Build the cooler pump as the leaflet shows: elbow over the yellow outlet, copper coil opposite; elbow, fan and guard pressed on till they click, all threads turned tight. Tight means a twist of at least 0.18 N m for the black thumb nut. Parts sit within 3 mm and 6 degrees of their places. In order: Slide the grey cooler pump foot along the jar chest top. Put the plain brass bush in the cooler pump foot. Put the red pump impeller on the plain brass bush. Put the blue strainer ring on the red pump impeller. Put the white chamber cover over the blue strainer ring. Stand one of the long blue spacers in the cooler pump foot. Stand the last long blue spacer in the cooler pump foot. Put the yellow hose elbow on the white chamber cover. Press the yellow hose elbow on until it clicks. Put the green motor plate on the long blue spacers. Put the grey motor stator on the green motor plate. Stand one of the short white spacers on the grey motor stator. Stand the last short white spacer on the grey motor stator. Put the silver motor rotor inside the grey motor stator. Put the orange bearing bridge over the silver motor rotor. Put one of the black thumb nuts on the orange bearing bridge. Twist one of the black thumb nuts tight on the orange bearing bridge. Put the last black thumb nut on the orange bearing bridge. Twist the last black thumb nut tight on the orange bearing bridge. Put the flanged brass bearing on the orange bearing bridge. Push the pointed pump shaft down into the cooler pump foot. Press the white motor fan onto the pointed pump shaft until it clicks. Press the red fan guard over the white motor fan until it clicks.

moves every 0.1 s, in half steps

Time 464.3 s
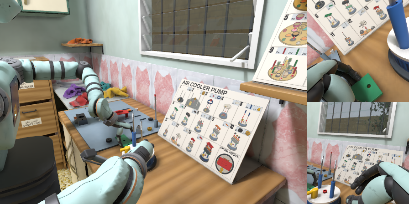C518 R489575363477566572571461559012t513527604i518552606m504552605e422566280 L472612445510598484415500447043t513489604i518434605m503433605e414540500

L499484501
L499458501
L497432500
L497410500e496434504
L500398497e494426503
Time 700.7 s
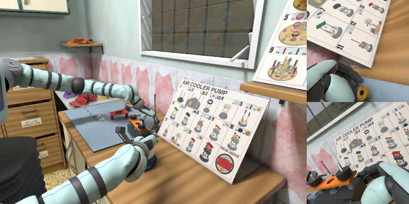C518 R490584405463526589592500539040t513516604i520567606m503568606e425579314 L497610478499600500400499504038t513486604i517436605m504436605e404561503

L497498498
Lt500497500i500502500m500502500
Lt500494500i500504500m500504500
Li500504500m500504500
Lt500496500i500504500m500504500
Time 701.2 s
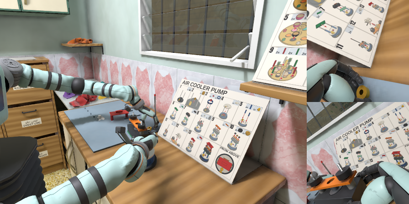C518 R490584405463526589592500539040t513516604i520567606m503568606e425579314 L497610478500600500400500504029t513481604i517440605m504439605e404561503

Lt500496500i500504500m500504500
Li500504500m500504500
Lt500497500i500504500m500504500
Lt500496500i500504500m500504500
Li500504500m500504500
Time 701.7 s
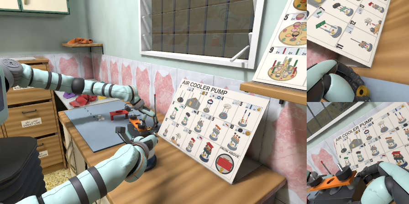C518 R490584405463526589592500539040t513516604i520567606m503568606e425579314 L497610478500600500400500504020t513477604i517445605m504445605e404561503

Lt500501500i500504500m500502500
Lt500498500i500501500m500500499
Lt500493498i500502499m500501499
Lt501488497i500504498m500502499
Lt500493498i500503499m500502500
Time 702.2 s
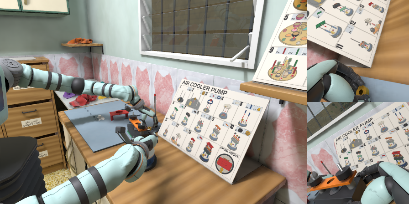C518 R490584405463526589592500539040t513516604i520567606m503568606e425579314 L497610478500600500400500504017t513475604i518447605m503445605e404561503

Li500504499m500503499
hold
hold
L498470492t500494499
L495444481
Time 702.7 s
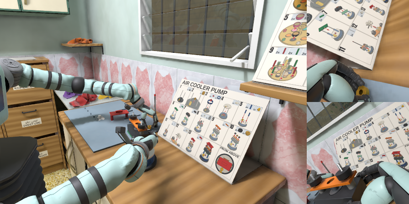C518 R490584405463526589592500539040t513516604i520567606m503568606e425579314 L497606477500600500400500504017t513476604i518447605m503445605e404560504

L491432458500498500500
L488428436500496500500
L486428423t500493498e523466483
L486430419500498500500t500492498i500505499m500504499
L486432419500496500500t500490497
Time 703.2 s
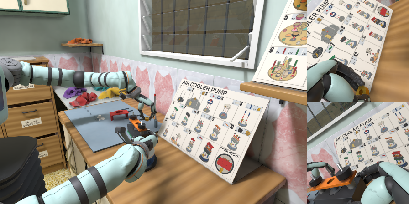C518 R490584405463526589592500539040t513516604i520567606m503568606e425578314 L494588459500600500400500501016t513475604i518447605m503445605e408552502

L485434420
L485432420500496500500i499506498m501505499
L485432420
Rt504538484i497472492m501485496 L485432420499498502500
L485432420499496502500
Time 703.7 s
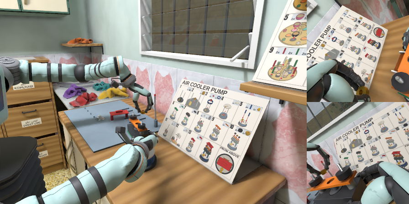C518 R490584405462526589592500539040t513516604i519567606m504568606e425579314 L490570437500600500400500497016t513475604i518448605m504446605e416542491

L485432420500496500500t500491498i500505499
L487436421t500494498i500503499m500504498
L488450424500496500500t500492498i500504499
L486472430t500493499i500503499
L488506447t500492498
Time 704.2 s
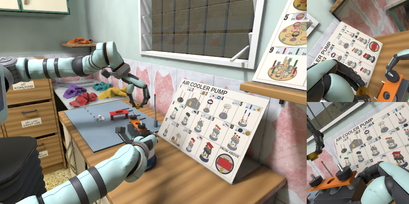C518 R490584405462526589592500539040t513516604i518567606m504568606e425579314 L487558417499600500400499494016t513476604i518448605m504446605e422532476

L492536466
L494550483
L497546494
L497526498
hold
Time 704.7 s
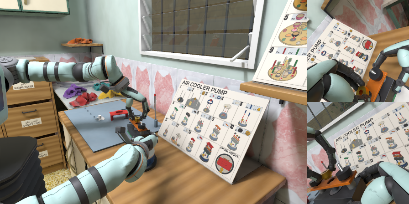C518 R490584405462526589592500539040t513516604i518567606m504568606e425579314 L487569413499600500400499495016t513475604i518447605m504446605e422538474

L497498501
hold
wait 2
L497502498
L497506498
L498506499
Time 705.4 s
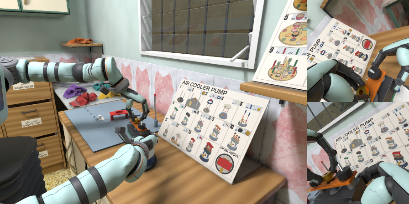C518 R490584405462526589592500539040t513516604i518567606m504568606e425579314 L487570414499600500400499495016t513475604i518447605m504446605e422538474

L497502501
L497500501
L496498500
L494498499
L495498497
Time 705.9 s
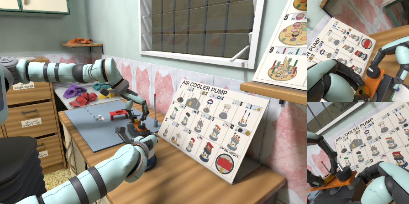C518 R490584405462526589592500539040t513516604i518567606m504568606e425579314 L486571414500600500400500494016t513475604i518447605m504445605e422539474

L497498496t501492498i499505499
L499498497
L500498500
Lt501494499i500504499
L497500501
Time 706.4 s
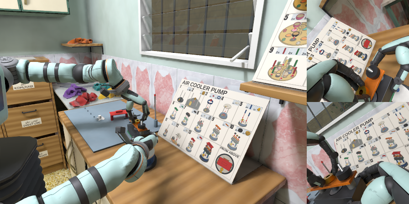C518 R490584405462526589592500539040t513516604i518567606m504568606e425579314 L487572414499600500400499495016t514475604i518447605m504446605e422539474

L496500500
hold
hold
L498498499t499495498i499503499m500502499
Lt500498500i500501500m500501500
Lt500501500i500499500m500499500
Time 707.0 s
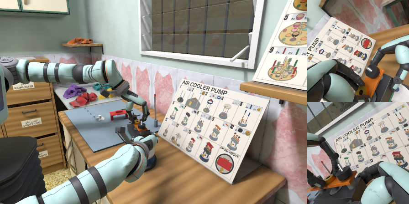C518 R490584405462526589592500539040t513516604i518567606m504568606e425579314 L487572414500600500400500495017t514476604i518448605m504446605e422540474

Lt500501500i500498500m500498500
Lt500502500i500498500m500498500
Lt500502500i500497500m500497500
Lt500505500i500492500m500494500
Lt500506500i500489500m500494500
Lt499505500i500490500
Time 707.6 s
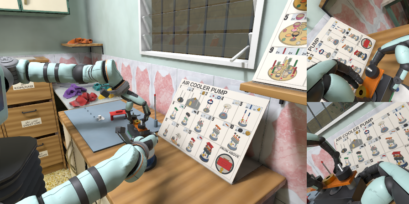C518 R490584405462526589592500539040t513516604i518567606m504568606e425579314 L487572414500600500400500495029t514481605i518440605m503439605e422540474

hold
Li500501500
hold
Rt503537484
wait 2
L498468503
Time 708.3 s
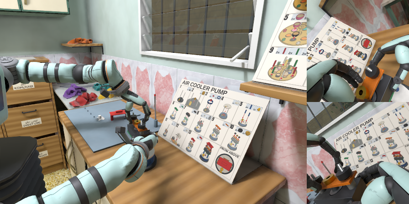C518 R490583405462526589592500539040t512516604i518567606m504568606e425579314 L487572414499600500400499495034t513484605i518437605m503437605e422540474

L501442514t500496500i500503500m500502500
L507442545t500494500i500505500m500505500
L514454577500502500500i500505500
L519468596500504500500t500499500i500501500m500500501
L521482601500504500500t500495499i500503500m500501500
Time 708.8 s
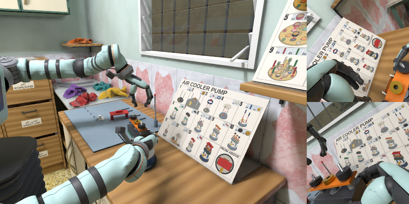C518 R490583405463526589592500539040t512516604i518567606m504568606e425579314 L490560429500600500400500496025t513479605i518442605m503441605e420534483

L522490604501504498500t500499500i500501500m500502500
L522490604501504498500t500497499i500502499m500502499
L523488602500504500500t500501500i500501500m500502500
L521488601
L521490601500502500500
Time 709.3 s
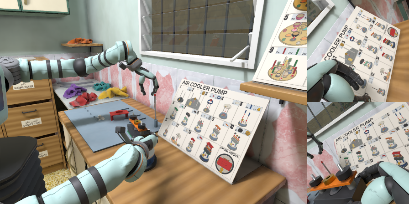C518 R490583405463526589592500539040t512516604i518567606m504568606e425579314 L496558455500600499400500500021t513477604i518444605m504443605e414536497

L521488601501504498500
L523488602503504499500
L521492597502504501500i500499500
L515506575
L509518549
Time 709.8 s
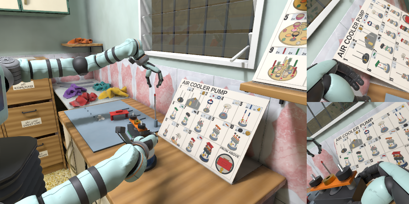C518 R490583405463526589592500539040t512516604i518567606m504568606e425579314 L503557484499600499400499503022t513478604i518443605m504444605e411535500

L503514523501500498500
hold
L497496498
hold
L497500496
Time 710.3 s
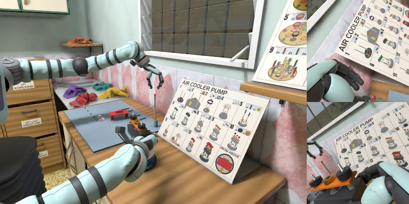C518 R490583405463526589592500539040t512516604i518567606m504568606e425579314 L504559488500600500400500503022t513478604i518443605m504444605e411536501

L497516496
L495534497
Rt503537485m499484496 L495544497
L497542498501500498500
L497524498
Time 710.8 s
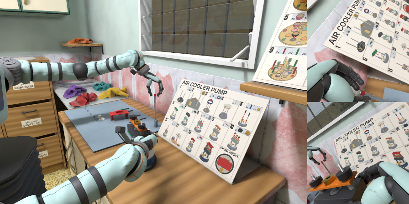C518 R490583405463526589592500539040t512516604i518567606m502568606e425579314 L504570488500600500400500503022t513478604i518443605m504444605e410541502

hold
hold
Lt500498500i500503500m500503500
Lt500496500i500505500m500505500
Lt500496500i500505500m500505500
Lt500496500i500505500m500505500
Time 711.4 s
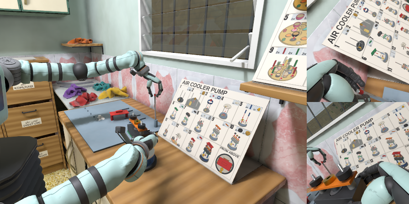C518 R490583405463526589592500539040t512516604i517567606m502568606e425579314 L504570488500600500400500503014t513474604i518448605m504448605e410542502

Lt500496500i500505500m500505500
Lt500496500i500505500m500505500
Lt500496500i500506500m500505500
Lt499496500i500506500m500506500
Lt499496500i500506500
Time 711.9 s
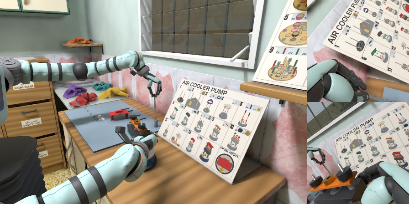C518 R490583405463526589592500539040t512516604i517567606m502568606e425579314 L504570488500600500400500503002t513470605i518455606m503455606e410542502

Lt500498499i500502499m500501499
Lt500494498i500503498m500502498
Lt501492497i499503498
Lt500493498i500499499m500504498
Li500498500m500505498
